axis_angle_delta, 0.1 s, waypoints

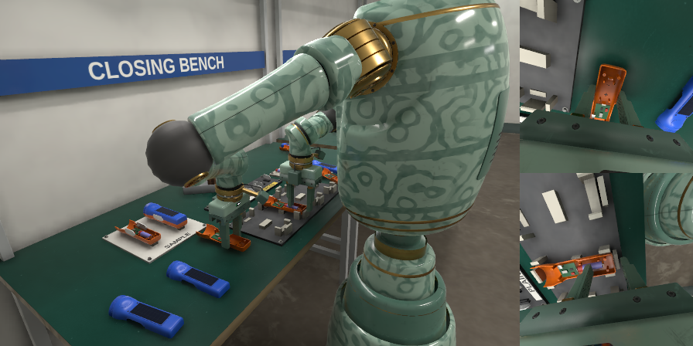R 266 49 45, 2 1 -100, -100 0 -2, 50. L 352 262 19, 6 1 -100, -6 100 1, 38. Base. Camera -124 774 452, 55 -76 -35, -82 -57 -5

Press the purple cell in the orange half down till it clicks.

right position: -0.1 -0.2 0.5; rotation: -0.16 0.99 -0.04 1.6; gripper: 5.0
left position: 0.2 0.1 0.0; rotation: -0.57 0.71 -0.41 1.0; gripper: 2.8
base: 0.0 0.0 0.0
